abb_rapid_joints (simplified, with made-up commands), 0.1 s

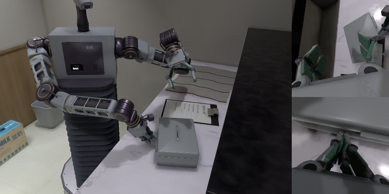R joints 63 -16 -69 56 -104 73 -14, 497 342 936, -18 51 -84, 94 -15 -29, 2. L joints -29 62 62 142 -116 92 4, 432 488 1199, 70 20 -68, -12 -91 -39, 90. Torso joints 369. Camera 1341 252 1638, -87 7 -49, 7 100 1
T_ROB_R: MoveAbsJ [63.5,-16.2,-69.1,55.7,-104.1,73.2,-13.9], v10, fine, tool0;
T_ROB_R: g_MoveTo 1.9;
T_ROB_L: MoveAbsJ [-28.5,61.5,62.4,141.5,-116.1,92.2,3.9], v10, fine, tool0;
T_ROB_L: g_MoveTo 90.5;
Set_torso [368.6];

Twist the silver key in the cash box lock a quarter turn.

T_ROB_R: MoveAbsJ [64.6,-13.5,-73.5,63.7,-110.9,69.9,-9.6], v400, fine, tool0;
T_ROB_R: g_MoveTo 0.0;
T_ROB_L: MoveAbsJ [-28.5,61.5,62.4,141.6,-116.1,92.3,3.9], v10, fine, tool0;
